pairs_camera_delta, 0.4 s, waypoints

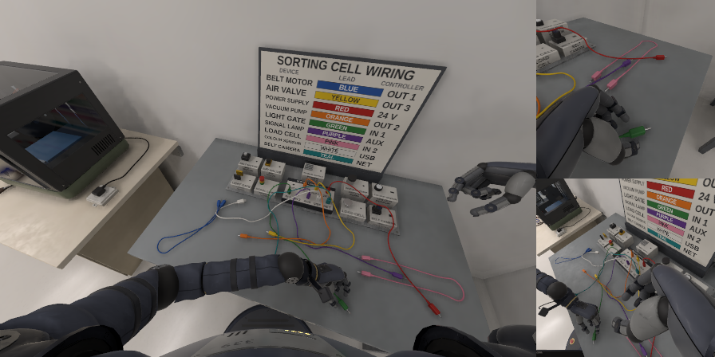R 411 51 399, -64 73 25, -35 -56 75, 16, tips 15 25 124, 15 68 125, 6 44 74, -10 40 66, -21 39 60. L 215 356 570, 35 89 29, -82 44 -37, 16, tips 16 -24 124, 15 -69 126, 7 -43 74, -10 -40 66, -22 -39 60. Base. Head 0 50. Camera 1496, 0 -64 -77

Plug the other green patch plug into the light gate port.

R: position x=+0 y=+0 z=+0 grip=-1 thumb thumb_x=+0 thumb_y=+0 thumb_z=+0 index index_x=+0 index_y=-1 index_z=+0 middle middle_x=+0 middle_y=+0 middle_z=+0 ring ring_x=+0 ring_y=+1 ring_z=-1 little little_x=+0 little_y=+0 little_z=+0 | L: position x=+6 y=+19 z=+8 rotation rx=+0.4 ry=+0.0 rz=+0.0 thumb thumb_x=+0 thumb_y=+0 thumb_z=+0 index index_x=+0 index_y=+0 index_z=+0 middle middle_x=+0 middle_y=+0 middle_z=+0 ring ring_x=+0 ring_y=+0 ring_z=+0 little little_x=+0 little_y=+0 little_z=+0 | base forward=+0 left=+0 turn_left=+0.0
